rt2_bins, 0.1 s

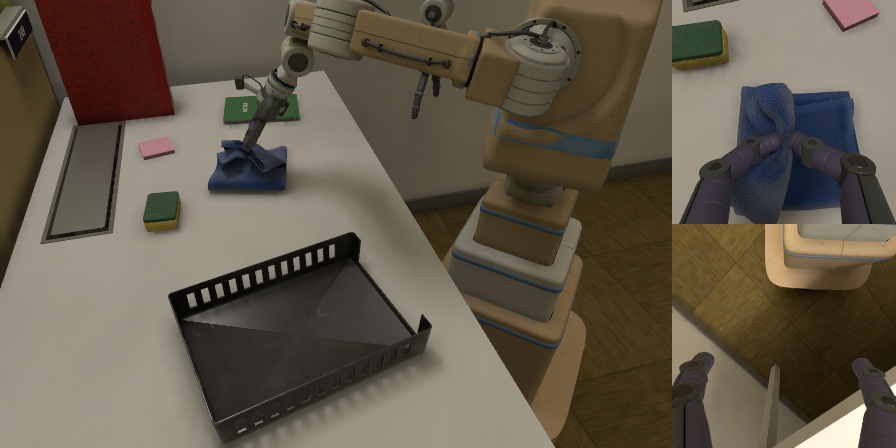R 335 -154 73, 0 0 -100, 0 100 0, 126, tips 0 -74 146, 0 74 147. L 593 277 90, 44 28 -85, 54 -84 0, 3, tips 0 11 144, 0 -9 143. Camera -76 1031 672, 39 -67 -64, -86 -50 0

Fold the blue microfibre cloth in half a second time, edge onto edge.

0 128 128 128 128 128 128 0 128 128 128 128 128 128 129 127 128 128 128 128 255 128 128 128 128 128 128
